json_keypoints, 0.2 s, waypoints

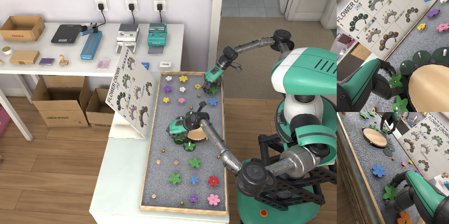R 435 -273 28, 0 2 -100, 83 56 1, 46, tips 15 16 125, 24 77 126, 6 77 125, -10 40 66, -21 39 60. L 596 60 44, 0 0 -100, -95 30 0, 36, tips 15 -20 124, 24 -72 125, 6 -71 125, -10 -42 56, -22 -42 51. Base. Camera 515 883 1190, 10 -64 -76, -99 -9 -5
{"right": {"points": [434.3, -275.3, 147.7, 407.4, -291.7, 27.3, 461.9, -255.0, 28.1], "thumb": [14.9, 16.4, 124.7], "index": [23.5, 76.8, 125.6], "middle": [6.4, 77.5, 125.1], "ring": [-10.0, 40.2, 66.0], "little": [-20.9, 39.4, 59.6]}, "left": {"points": [596.5, 59.7, 164.4, 569.5, 68.3, 44.4, 623.2, 51.4, 44.4], "thumb": [14.6, -20.4, 124.3], "index": [23.6, -72.4, 125.3], "middle": [6.3, -71.0, 124.6], "ring": [-10.0, -42.2, 55.9], "little": [-21.9, -41.7, 50.9]}, "base": [0.0, 0.0, 0.000]}

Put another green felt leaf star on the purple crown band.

{"right": {"points": [433.8, -275.2, 147.4, 406.7, -291.7, 27.0, 461.4, -254.8, 27.8], "thumb": [15.5, 16.1, 124.4], "index": [23.5, 77.0, 125.6], "middle": [6.4, 77.7, 125.1], "ring": [-10.1, 40.2, 66.1], "little": [-20.6, 39.5, 59.7]}, "left": {"points": [596.7, 59.6, 159.0, 576.7, 66.1, 39.0, 616.4, 53.5, 39.0], "thumb": [15.9, -28.8, 122.6], "index": [22.7, -66.9, 124.3], "middle": [6.3, -67.6, 123.5], "ring": [-10.1, -42.4, 55.8], "little": [-21.4, -41.5, 50.9]}}
